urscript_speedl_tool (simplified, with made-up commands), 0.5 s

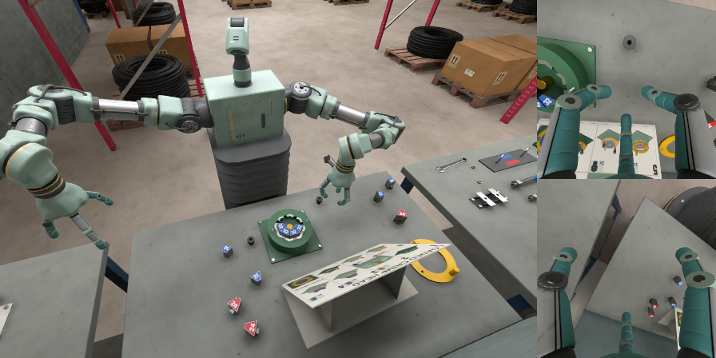R -481 549 347, 0 100 0, 95 0 30, 142, tips 0 -82 147, 71 41 147, -71 41 147. L 252 710 582, -2 100 1, 56 0 83, 50, tips 0 33 147, 29 -16 147, -28 -17 146. Base. Camera 1702, 0 73 69, 100 0 0

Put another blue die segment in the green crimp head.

right: speedl(in_tool([0.000, 0.002, -0.001, 0.00, 0.00, 0.00]), a=5)
right: rq_move(0)
right: set_thumb([0.000, 0.000, 0.000])
right: set_index([0.000, 0.000, 0.000])
right: set_middle([0.000, 0.000, 0.000])
left: speedl(in_tool([-0.165, 0.224, 0.042, 0.01, 0.00, -0.82]), a=5)
left: rq_move(165)
left: set_thumb([0.000, 0.000, 0.000])
left: set_index([0.000, 0.000, 0.000])
left: set_middle([0.000, 0.000, 0.000])
set_base([0.000, 0.000, 0.000])
